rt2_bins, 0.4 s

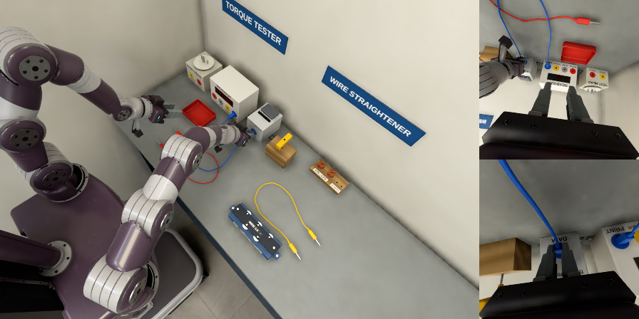R 688 31 54, 71 1 -70, -1 100 0, 15. L 474 213 218, 75 0 -67, -1 100 0, 32. Base. Camera 222 -388 996, 33 33 -88, 74 -67 3

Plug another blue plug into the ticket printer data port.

0 131 128 128 128 127 128 255 128 128 128 128 128 128 169 128 128 128
